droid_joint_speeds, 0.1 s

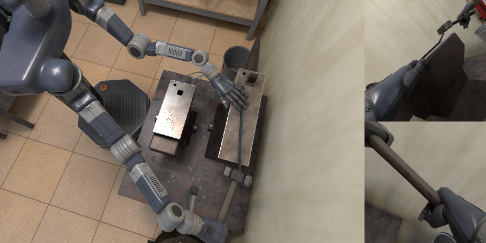R joints 53 69 7 32 32 -49 -40, 588 -734 783, 41 -14 -90, 80 -42 43, 0, tips 13 49 116, 22 25 112, 6 39 68, -9 35 66, -22 38 67. L joints -32 64 13 32 38 -37 -56, 684 -233 764, 37 -44 -82, -45 69 -57, 30, tips 56 -104 75, 27 -143 96, 4 -154 102, -18 -143 98, -40 -123 85. Torso joints 352. Camera 446 -604 1646, 3 32 -95, 100 -8 0

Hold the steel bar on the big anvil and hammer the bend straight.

[0.08, 0.94, 0.57, -0.41, 0.56, -0.85, 0.80, 1.00, 0.000, 0.000, 0.000, 0.000, 0.000, 0.000, 0.000, 0.000, 0.000, 0.000, 0.000, 0.000, 0.000, 0.000, 0.000, -0.01, -0.01, -0.01, 0.03, -0.02, -0.02, 0.03, 0.84, 0.000, 0.000, 0.000, -0.008, 0.013, 0.015, 0.000, 0.000, 0.000, 0.000, 0.000, 0.000, 0.000, 0.000, 0.000, -0.004]
